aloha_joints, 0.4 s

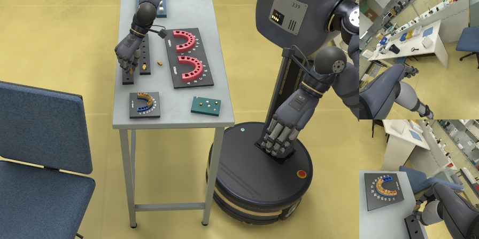R joints 86 77 -107 112 52 -43 49, 511 -363 95, -1 -1 -100, 100 6 -1, 3, tips 16 34 124, 16 60 125, 7 44 66, -10 42 59, -21 41 53. L joints 60 48 -24 112 56 -108 34, 533 298 334, 0 0 -100, -100 0 0, 96, tips 15 12 123, 21 -106 124, 4 -106 125, -13 -107 122, -28 -104 102. Torso joints 747. Base. Camera 1223 611 1178, -47 -46 -75, -73 69 3
[1.039, 0.845, -0.416, 1.963, 0.970, -1.877, 0.595, 1.00, 0.015, 0.012, 0.123, 0.021, -0.106, 0.124, 0.004, -0.106, 0.125, -0.013, -0.107, 0.122, -0.028, -0.104, 0.102, 1.494, 1.343, -1.860, 1.954, 0.909, -0.753, 0.863, 0.03, 0.016, 0.034, 0.124, 0.016, 0.060, 0.125, 0.007, 0.044, 0.066, -0.010, 0.042, 0.059, -0.021, 0.041, 0.053, 0.747, 0.000, 0.000, 0.000]

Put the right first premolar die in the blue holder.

[1.041, 0.845, -0.416, 1.962, 0.971, -1.878, 0.594, 1.00, 0.015, 0.012, 0.123, 0.021, -0.106, 0.124, 0.004, -0.106, 0.125, -0.013, -0.107, 0.122, -0.028, -0.104, 0.102, 1.569, 1.197, -1.908, 1.839, 1.383, -0.607, 0.147, 0.00, 0.016, 0.037, 0.123, 0.016, 0.057, 0.125, 0.007, 0.044, 0.068, -0.010, 0.042, 0.061, -0.021, 0.040, 0.054, 0.746, 0.000, 0.000, 0.000]
